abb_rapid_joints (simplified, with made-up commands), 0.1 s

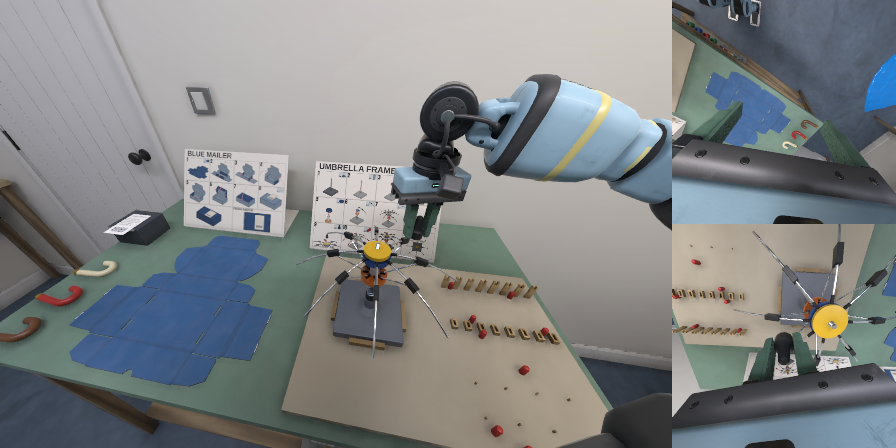R joints 133 47 -93 101 -74 99 -120, 490 -244 1093, -1 0 -100, 9 100 0, 25. L joints 17 123 36 87 124 -115 17, 371 466 1292, 0 0 -100, 0 100 0, 110. Torso joints 431. Base. Head -12 36. Camera 186 -18 1357, 79 -17 -59, -21 -98 0
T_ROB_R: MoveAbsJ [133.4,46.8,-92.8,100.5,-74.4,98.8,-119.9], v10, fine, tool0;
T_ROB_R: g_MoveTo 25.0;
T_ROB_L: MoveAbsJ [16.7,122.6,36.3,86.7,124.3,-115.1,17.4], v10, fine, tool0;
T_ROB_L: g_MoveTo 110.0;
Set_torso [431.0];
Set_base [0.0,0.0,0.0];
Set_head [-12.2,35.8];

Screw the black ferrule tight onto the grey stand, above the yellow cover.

T_ROB_R: MoveAbsJ [132.4,40.8,-91.8,99.0,-74.2,98.1,-134.9], v300, fine, tool0;
T_ROB_R: g_MoveTo 0.4;
T_ROB_L: MoveAbsJ [16.6,122.4,36.3,86.8,124.3,-115.0,17.4], v10, fine, tool0;
